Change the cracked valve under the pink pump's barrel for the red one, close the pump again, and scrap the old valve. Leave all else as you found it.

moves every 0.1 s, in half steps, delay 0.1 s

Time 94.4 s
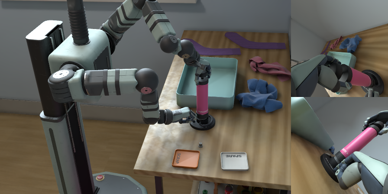C533 R533778635563577512576436514000t518537567i514539604m505536563r492534556e486696590 L543726640500600500435500424052t512493604i518423605m504434606r490435602e489645661

Ri501492497 L500500500500502500500t501488499i500506500m500502499
L501500494500514500500t501481499i499510501m500503499r500498500
L501498492500534500500t501481498i499509500m500505499
L501498494500564500500t501482498i500508500m500509499r500501500
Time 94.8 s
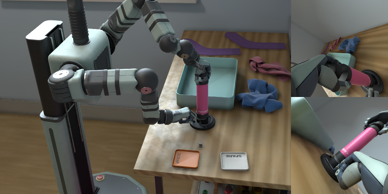C533 R533778635563577512576436514000t518537567i514539604m505536563r492534556e486696590 L543726639500600500427500432045t512489604i517430606m503432606r490434602e488644663

Ri501493497 L500498496498592500500i500507499m501512498r500503500
L500498498498606500500
Ri500493497 L498498496498610500500t502483497
L496496496498608500500
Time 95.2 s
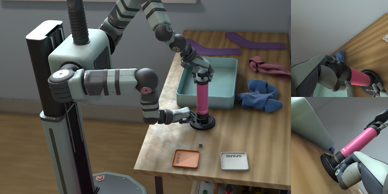C533 R533778635563577512576436514000t518537567i515539604m505536563r492534556e486696590 L543727639499600501400499508044t512489605i518431605m503433606r489437602e488637683

L496496496498606500500e527516629
L496496498498608500500
L494496499498608500500
Ri500494498 L494496499498608498500
